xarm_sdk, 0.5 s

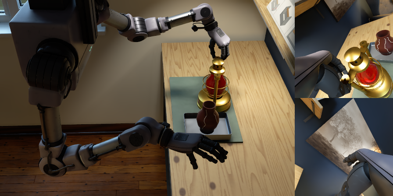R 505 -221 301, 65 -25 -72, 72 -12 69, 96, tips 15 -12 123, 26 105 124, 5 106 125, -16 106 122, -40 102 103. L 556 496 233, 0 0 -100, -81 59 0, 20, tips 15 -29 124, 22 -65 125, 5 -63 125, -11 -40 59, -27 -38 54. Base. Camera 430 -1086 1230, -10 78 -62, 99 11 -2
right.set_servo_cartesian([505.2, -220.7, 301.1, 136.2, 5.9, 74.8])
right.set_gripper_position(850)
right.move_thumb(15.0, -12.0, 123.1)
right.move_index(25.9, 105.4, 124.4)
right.move_middle(5.0, 106.3, 125.3)
right.move_ring(-16.1, 106.2, 121.7)
right.move_little(-39.7, 102.0, 103.2)
left.set_servo_cartesian([556.1, 496.3, 232.8, 179.8, 0.2, -126.2])
left.set_gripper_position(178)
left.move_thumb(15.5, -29.0, 123.9)
left.move_index(22.1, -65.1, 125.4)
left.move_middle(5.0, -63.1, 125.0)
left.move_ring(-11.5, -40.4, 58.7)
left.move_little(-27.2, -37.9, 54.2)
base.move(0.0, 0.0, 0.0)

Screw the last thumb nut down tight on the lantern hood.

right.set_servo_cartesian([505.1, -220.5, 301.2, 136.3, 5.9, 74.8])
left.set_servo_cartesian([555.3, 495.8, 234.0, 180.0, 0.0, -98.6])
left.set_gripper_position(215)
left.move_thumb(15.5, -27.0, 124.3)
left.move_index(22.2, -67.0, 125.8)
left.move_middle(5.0, -65.1, 125.5)
left.move_ring(-11.5, -40.4, 60.5)
left.move_little(-27.2, -38.0, 55.6)
base.move(0.0, 0.1, 0.0)
